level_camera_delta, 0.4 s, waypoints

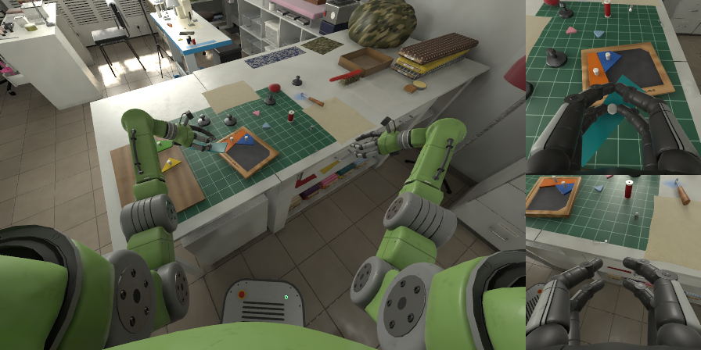R 383 545 521, -53 69 49, 68 0 73, 27, tips 18 -22 146, 18 22 147, -18 22 147, -18 -22 146. L -219 545 552, 62 67 40, 54 1 -84, 0, tips 18 8 146, 18 -5 146, -18 -15 147, -18 13 147. Base. Camera 666, 0 82 57, 100 0 0

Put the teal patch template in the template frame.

R500500500i500500499m500500500r500500500 L588500488500553499500t500498499i500503498m500506498r500494498 B500500500
